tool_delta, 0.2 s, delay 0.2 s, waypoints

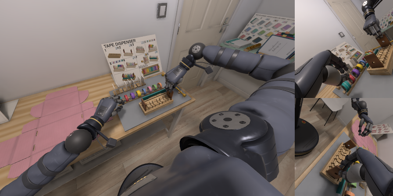R 137 395 416, -6 99 12, -84 2 -53, 1, tips 15 39 124, 23 56 125, 6 54 125, -10 42 56, -22 42 51. L -132 395 299, 26 70 66, -24 71 -66, 5, tips 15 -36 125, 21 -57 125, 4 -57 126, -13 -58 122, -28 -59 109. Base. Head -34 49. Camera 515, 0 75 66, 100 0 0

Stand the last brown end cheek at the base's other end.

R503501505498500500499t502517493i499492497m499492496r500499500l500500500 L499500500500499500499t500500500i500500500m500501499r500499500l500500500 B500500500 E500500
